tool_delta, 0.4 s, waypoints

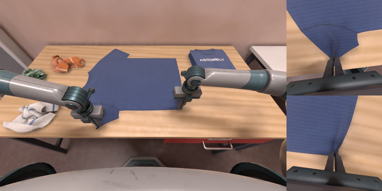R 221 614 347, 0 100 1, 100 0 0, 6. L -248 614 237, 0 100 1, 100 0 0, 6. Base. Head 0 55. Camera 1428, 0 82 57, 100 0 0

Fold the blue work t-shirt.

R500495503501500500501 L500499503500500500495 B500500500 E501500
